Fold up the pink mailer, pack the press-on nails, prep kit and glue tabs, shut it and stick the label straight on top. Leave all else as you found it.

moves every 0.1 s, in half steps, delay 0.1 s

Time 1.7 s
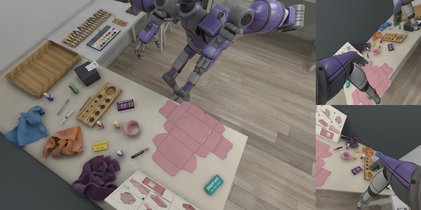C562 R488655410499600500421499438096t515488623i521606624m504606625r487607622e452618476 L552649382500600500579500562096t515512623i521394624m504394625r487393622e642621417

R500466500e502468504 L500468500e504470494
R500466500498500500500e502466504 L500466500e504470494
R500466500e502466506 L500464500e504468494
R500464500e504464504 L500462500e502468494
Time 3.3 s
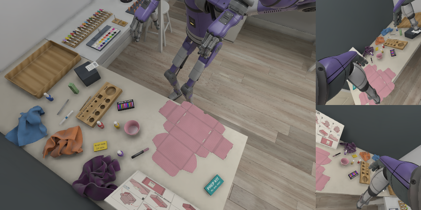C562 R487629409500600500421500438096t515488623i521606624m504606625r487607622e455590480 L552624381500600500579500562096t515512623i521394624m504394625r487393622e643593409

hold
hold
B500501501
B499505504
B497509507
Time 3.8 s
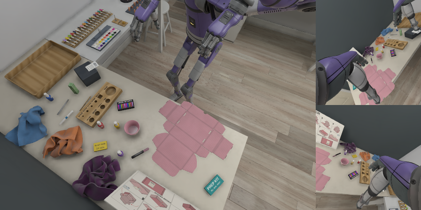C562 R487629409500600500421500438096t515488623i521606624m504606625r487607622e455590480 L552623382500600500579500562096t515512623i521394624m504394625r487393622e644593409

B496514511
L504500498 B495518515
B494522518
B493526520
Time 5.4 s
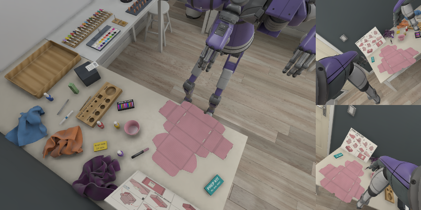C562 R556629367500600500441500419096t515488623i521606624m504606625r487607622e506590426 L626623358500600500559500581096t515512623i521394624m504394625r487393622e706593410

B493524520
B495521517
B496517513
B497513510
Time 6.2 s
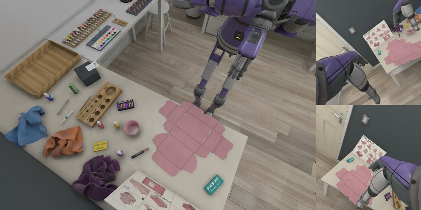C562 R579628358500600500449500414096t515488623i521606624m504606625r487607622e524590413 L649623355499600500552500586096t515512623i521394624m504394625r487393622e725593414

hold
hold
hold
hold
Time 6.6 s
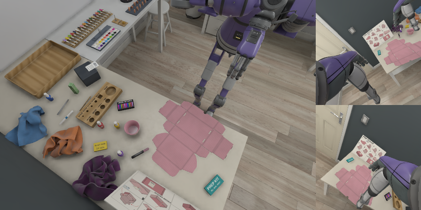C562 R578628359500600500448500414096t515488623i521606624m504606625r487607622e523590413 L649623356500600500552500586096t515512623i521394624m504394625r487393622e724593414

hold
L500500498
L499502492498502500500
L495504484498504500500e501508478
L492506473496504500500e500512464
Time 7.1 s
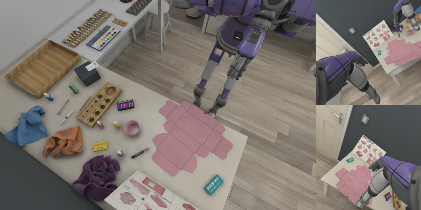C562 R579628359500600500448500414096t515488623i521606624m504606625r487607622e524590413 L649623355500600499552501585096t515512623i521394624m504394625r487393622e724593414

L488508463494506498500e501516454
L485512455492508497500e498522444
L479518447492510499500e494530433
L476522438490510499500e491536427
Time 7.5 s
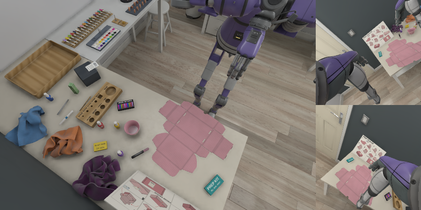C562 R578629359500600500448500414096t515488623i521606624m504606625r487607622e524590413 L646625347501600495556504583096t515512623i521394624m504394625r487393622e724597403

L470528434490510499500e485542423
L462536431490508501500e479554418
L455544427488508501500e471562416
L449548428488508501500
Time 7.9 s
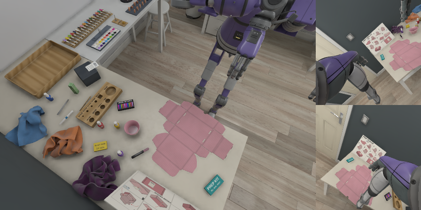C562 R578628359500600500448500414096t515488623i521606624m504606625r487607622e524590413 L640632332500599489562509578096t515512623i521394624m504394625r487393622e721607386

L442556432490508503500
L436566434490506503500
L434572441490502503500
L429578451492502503500
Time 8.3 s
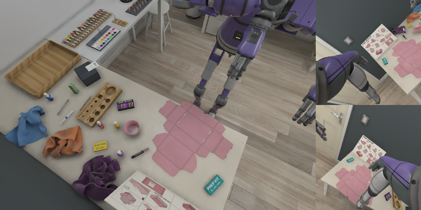C562 R579628359500600500448500414096t515488623i521606624m504606625r487607622e524590413 L627644316497598481566516573096t515512623i521394624m504394625r487393622e711625368

L426580461492502503500e434594464
L424582471494500504500e428602473
L425584481494498504500e427598485
L425584489e426594497
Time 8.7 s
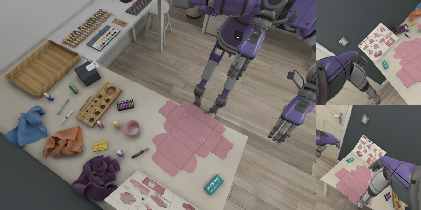C562 R579628359500600500448500414096t515488623i521606624m504606625r487607622e524590413 L611662307495597477566521572096t515512623i521394624m504394625r487393622e697645360

L430576499496498502500e429584505
L435572508496496502500e435576514
L441566514498496502500e439568520
L447556517498496500500e442558522
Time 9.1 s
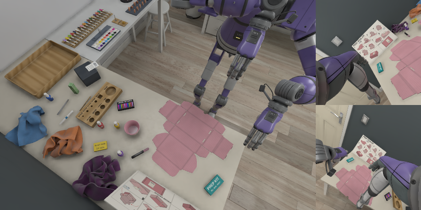C562 R578629359500600500448500414096t515488623i521606624m504606625r487607622e524590413 L595680306494596474565523573096t515512623i521394624m504394625r487393622e681664360

L453550519e448550523
L459540517498498500500e458540523
L467530516e467530520
L477522513500498500500e475522516
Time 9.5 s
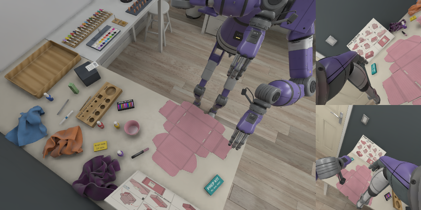C562 R578628359500600500448500414096t515488623i521606624m504606625r487607622e524590413 L585690310495596473563524574096t515512623i521394624m504394625r487393622e669675365

L485514509e483514511
L494506504
L498502502
hold
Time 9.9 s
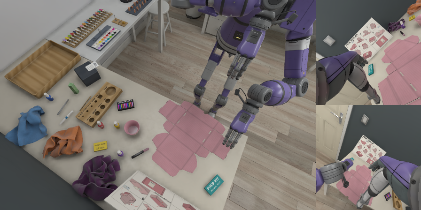C562 R578628359500600500448500414096t515488623i521606624m504606625r487607622e524590413 L581694312495596473562524575096t515512623i521394624m504394625r487393622e665679367

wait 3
R504504502502500496500
R510510505505500488500
R517514509507500480500
R523518516512500473500e486518503
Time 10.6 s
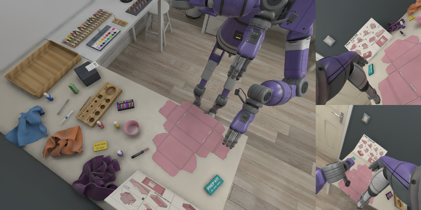C562 R580629359504600502449504414096t515488623i521606624m504606625r487607622e523591413 L581694312495596473562524574096t515512623i521394624m504394625r487393622e665679367

R531520520514502463500e477522509
R538520525517504455500e475528508
R544514529521504449500e473534508
R550506535526506442500e471542510
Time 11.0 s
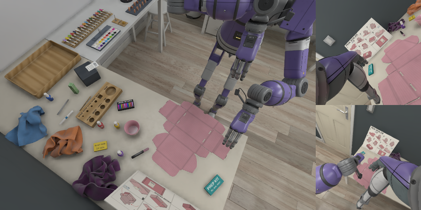C562 R588634364531594512452527417096t515488623i521606624m504606625r487607622e519597414 L581694312495596473562524574096t515512623i521394624m504394625r487393622e665679367

R554498540531510432500e467552514
R554480540535514426500e467554518
R550462539541518421500e466558522
R542442533548524415500e466564526
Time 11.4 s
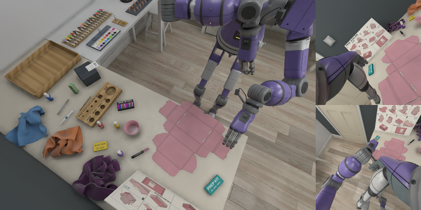C562 R601631373572564526469564430096t515488623i521606624m504606625r487607622e512607417 L581694312495596473562524574096t515512623i521394624m504394625r487393622e665679367

R526426524554526411500e466566532
R507410513560530408500e467568538
R482402497566532408500e469570544 L500500500
R453398479572534405500e473572550
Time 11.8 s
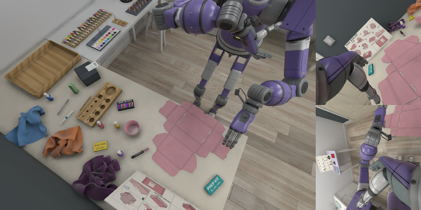C562 R608613378598495521512593465096t515488623i521606624m504606625r487607622e505620423 L581694312495596473562524574096t515512623i521394624m504394625r487393622e665679367

R422404461579534403500e474570556
R393422445585534401500e478568561
R370450433589532404500e482564565
R347482426593532402500e485560571
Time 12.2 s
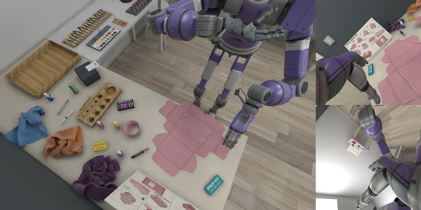C562 R591590369568432473571570506096t515488623i521606624m504606625r487607622e499635435 L581694312495596473562524574096t515512623i521394624m504394625r487393622e665679367

R336520427593530402500e491554576
R328558433597530400500
R337594449595526404500
R344628466597526402500
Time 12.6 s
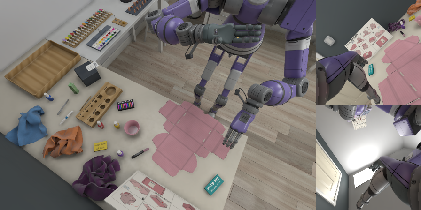C562 R554593351506447416599495510096t515488623i521606624m504606625r487607622e497645451 L581694312495596473562524574096t515512623i521394624m504394625r487393622e665679367

R357648487595528402500e501528574
R373652506590532408500e508530565
R398636523577532421500e513530547
R414616534567532432500e516532535
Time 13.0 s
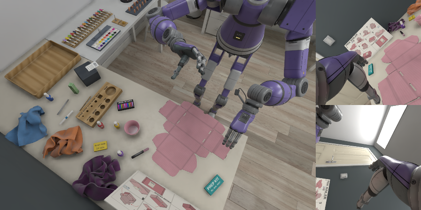C562 R521627346474524407569437465096t515488623i521606624m504606625r487607622e497652467 L581694312495596473562524574096t515512623i521394624m504394625r487393622e665679367

R429602541558530442500e517534523
R442592552554526447500e517532519
R454586561551522451500e519530519
R467574568547520455500e519528519
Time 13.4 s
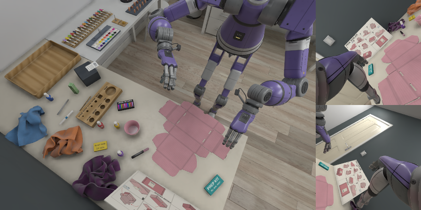C562 R505652356480574436527441424096t515488623i521606624m504606625r487607622e500659474 L581694312495596473562524574096t515512623i521394624m504394625r487393622e665679367

R477566571543516461500e517524519
R483560573540512465500e515522519
R487550573536510466500e515520517
R493540570532508470500e515516515
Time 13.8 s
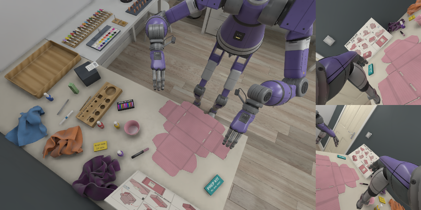C562 R500668373501594465501465406096t515488623i521606624m504606625r487607622e504664479 L581694312495596473562524574096t515512623i521394624m504394625r487393622e665679367

R498532564530506474500e513512513
R500528558526504478500e511510513
R503524552521504481500e509510513
R503516544517502483500e507508511
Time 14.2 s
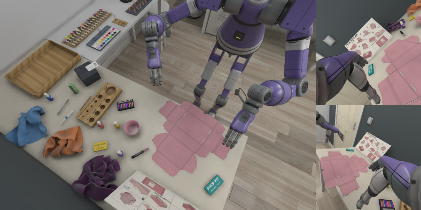C562 R500676389520597486492487401096t515488623i521606624m504606625r487607622e507667483 L581694312495596473562524574096t515512623i521394624m504394625r487393622e665679367

R502510534513500487500e506506506
R500508524511500493500e504504504
R501506516508500497500e502502502
hold
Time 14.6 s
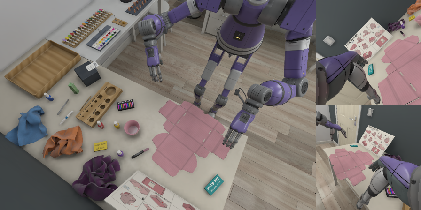C562 R501679397530595496490499401096t515488623i521606624m504606625r487607622e509669485 L581694312495596473562524574096t515512623i521394624m504394625r487393622e665679367

R500500502500500498500
hold
hold
R514502475505512508500t500501500i500499500m500499500r500499500 L498502500506500496500t500499500i500501500m500501500r500501500
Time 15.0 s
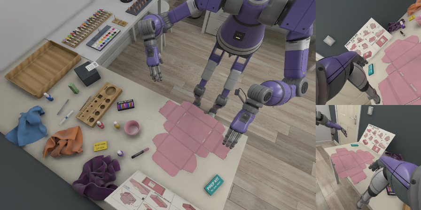C562 R501679398531595497490500401096t515488623i521606624m504606625r487607622e509669485 L581694312495596473562524574096t515512623i521394624m504394625r487393622e665679367

R527504450513522515500t500505501i500497501m500498500r500496500 L494504498511500491500t500495501i500503501m500502500r500504500
R530506440515526517500t500518504i500490503m500494501r500497500 L492504495513500489500t500482504i500510503m500506501
R530508442513528517500t500503501i500497501m500497500 L494504498513500489500t500497501i500503501m500503500r500502500
R532508444513528517500m500497500r500498500 L494502500513500489500m500503500r500502500
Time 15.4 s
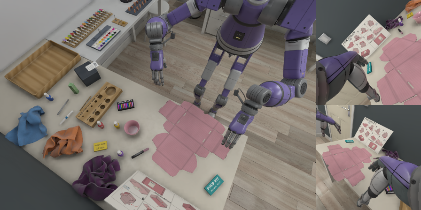C562 R505680390523597501477506403095t515494624i521602625m504604625r488604622e507669477 L580695312500598479563516576095t515506624i521398625m504396625r488397622e662677365

R530506444513526517500t500495498i500502499r500497500 L494502500513500489500t500505498i500498499r500503500
R530506442513526517500t500501500i500503499r500497500 L492504497513500489500t500499500i500497499
R530508442513526517500t500514502i500497501m500497500r500496500 L492504497513500489500t500486502i500503501m500503500r500504500
R530508442515526517500t500502500i500502499m500496500 L492504497513500489500t500499500i500498499m500504500
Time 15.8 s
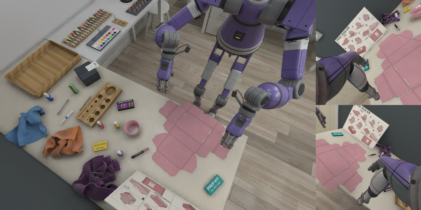C562 R512682378511599508456512411090t515495624i521598627m504601625r488601622e508670460 L579695312509599489564503577090t515505625i521402627m504399625r488399622e656675362

R528514442515526517500t500500499m500495500r500497500 L492508495513500491500t500500499m500504500r500503500
R520532445511522515500r500498500 L493518491511500491500
R511554449509520513500 L491526487509500493500m500502500
R494574464505512508500i500504498 L489536483504500494500i500496498r500501500
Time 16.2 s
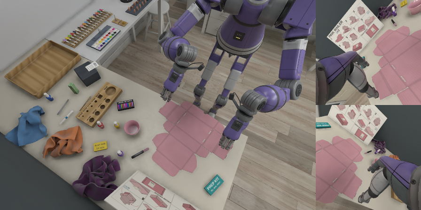C562 R517686365501599517438514423083t515498625i521596627m504597625r488597622e514670441 L578698311516599498564491576083t515502625i521405627m504403625r488403622e650672359

R483588479i500504498 L489542479502500496500i500496498
R477594486t500506501i500506499m500499500 L487550477t500494501i500495499m500501500
R477588488t500501500i500507498m500500499 L488550475t499500500i500493498m500500499
R486558495t500499500i500503498m500500499 L493534484t500501500i500497498m499500500
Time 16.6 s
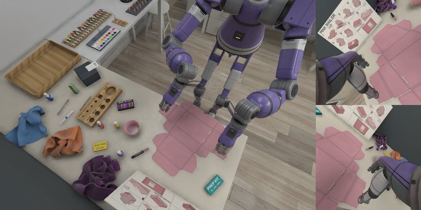C562 R514704359498598520433514427083t515498624i521596627m504596625r488597622e518674439 L575707307520598501563486576083t515502624i521404627m504404625r488403622e645672360

R494518500i500498499m500501500 L498512494i500499499m500499500
Rt500498500i500496500
R500500502i500497500
hold
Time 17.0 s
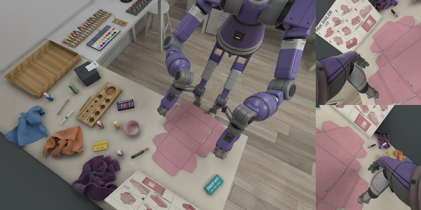C562 R512711358498598520433513427084t515498624i521598625m504596625r488597622e519675440 L574711305519598501563486576083t515502624i520405627m504404625r488404622e644673360

Lt500496500i500493498m500501500
R502522500 L502522502t500486501i500499500m500504500
R506562500 L502560504t501476500i500505501m500508500
R506572500 L502572506t500504500i501495499m500499500
